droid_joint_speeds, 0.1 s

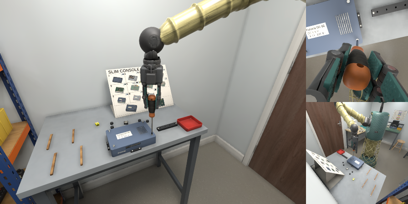R joints 134 49 37 116 110 65 104, 659 -289 216, 0 0 -100, -82 -57 0, 31. Torso joints 666. Base. Camera 329 110 472, 57 -70 -44, -77 -63 1

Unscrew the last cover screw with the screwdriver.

[-0.13, 0.12, 0.19, 0.00, -0.06, 0.18, -1.93, 0.81, 0.003, 0.000, 0.000, 0.00]
